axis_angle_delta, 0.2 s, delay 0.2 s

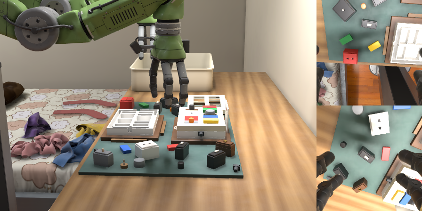R 467 -163 169, -1 0 -100, -36 93 0, 84, tips 18 -53 147, 18 47 147, -18 47 147, -18 -46 147. L 394 236 218, 0 0 -100, 0 -100 0, 126, tips 18 74 147, 18 -74 147, -18 -74 147, -18 74 147. Base. Camera 495 -1186 430, -5 96 -27, 100 5 -2

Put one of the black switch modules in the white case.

right position: 6.8 -3.0 -3.3; rotation: 0.00 -0.04 1.00 15.1; gripper: 5.3; thumb: 0.0 1.4 -0.7; index: 0.0 -1.9 -1.6; middle: 0.0 -1.9 -1.6; ring: 0.0 1.9 -1.6
left position: 0.0 0.0 0.0
base: 0.0 0.0 0.0
